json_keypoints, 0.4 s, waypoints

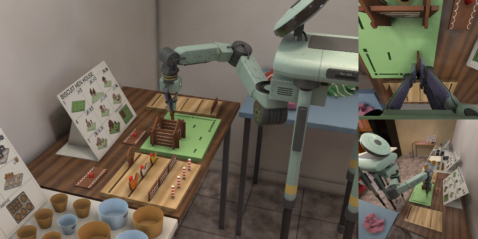R 658 -49 106, 1 -17 -99, 100 2 0, 6. Base. Camera 57 1610 926, 29 -85 -45, -95 -33 1
{"arm": {"points": [656.9, -28.6, 223.7, 644.8, -49.6, 105.5, 670.9, -49.0, 105.6]}, "base": [0.0, 0.0, 0.000]}

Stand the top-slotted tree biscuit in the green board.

{"arm": {"points": [656.9, -28.6, 211.1, 644.0, -49.6, 92.9, 671.9, -49.0, 93.0]}, "base": [-0.1, -0.1, 0.000]}
